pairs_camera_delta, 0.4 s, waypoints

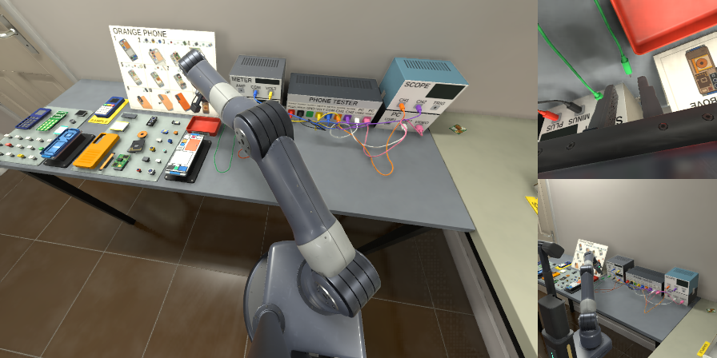R -184 -286 730, 12 14 98, -96 -22 15, 29. Base. Camera 1355, 0 -54 -84

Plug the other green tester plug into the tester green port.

position x=+1 y=+3 z=+14 rotation rx=+0.1 ry=-0.5 rz=+0.2 grip=-6 | base forward=+0 left=+0 turn_left=+0.0
